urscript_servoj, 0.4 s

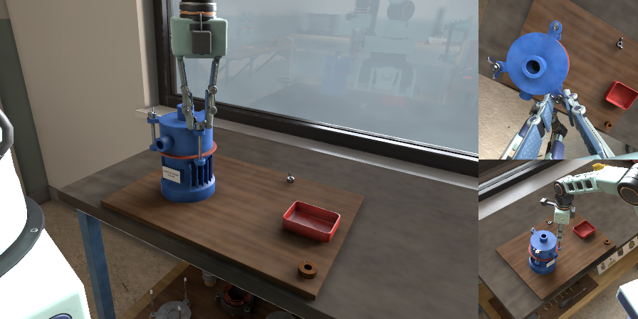R joints -53 32 -31 105 22 49 133, 449 236 213, 0 0 -100, 85 -52 0, 23. Torso joints 438. Base. Camera 58 -273 423, 64 64 -42, 72 -69 4
servoj([-0.9325, 0.5661, -0.5425, 1.8307, 0.3836, 0.8477, 2.3232])
rq_move(213)
set_torso([0.438])
set_base([0.000, 0.000, 0.0000])

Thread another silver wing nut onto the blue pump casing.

servoj([-0.8656, 0.5424, -0.4526, 1.8365, 0.3171, 0.8235, 2.0216])
rq_move(168)
set_base([0.000, 0.000, -0.0001])
